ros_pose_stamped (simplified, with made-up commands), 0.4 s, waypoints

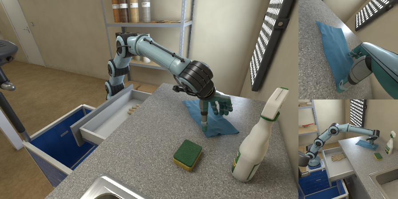R 9 -742 188, -4 -24 -97, 97 -24 2, 114, tips 18 -12 147, 25 119 150, 5 125 149, -15 125 145, -33 123 123. Camera -535 -755 594, 74 42 -52, 47 -88 -4
pose: {position: {x: 0.0088, y: -0.7422, z: 0.1884}, orientation: {x: 0.784, y: 0.609, z: -0.090, w: 0.081}}
gripper: {position: 0.1142}
thumb: {thumb_x: 0.0184, thumb_y: -0.0125, thumb_z: 0.1470}
index: {index_x: 0.0249, index_y: 0.1194, index_z: 0.1498}
middle: {middle_x: 0.0046, middle_y: 0.1245, middle_z: 0.1490}
ring: {ring_x: -0.0153, ring_y: 0.1250, ring_z: 0.1449}
little: {little_x: -0.0333, little_y: 0.1226, little_z: 0.1226}

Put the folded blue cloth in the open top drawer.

pose: {position: {x: 0.0165, y: -0.7367, z: 0.2033}, orientation: {x: 0.786, y: 0.606, z: -0.091, w: 0.080}}
gripper: {position: 0.1042}
thumb: {thumb_x: 0.0174, thumb_y: -0.0035, thumb_z: 0.1480}
index: {index_x: 0.0250, index_y: 0.1169, index_z: 0.1491}
middle: {middle_x: 0.0046, middle_y: 0.1185, middle_z: 0.1490}
ring: {ring_x: -0.0153, ring_y: 0.1200, ring_z: 0.1449}
little: {little_x: -0.0333, little_y: 0.1186, little_z: 0.1246}
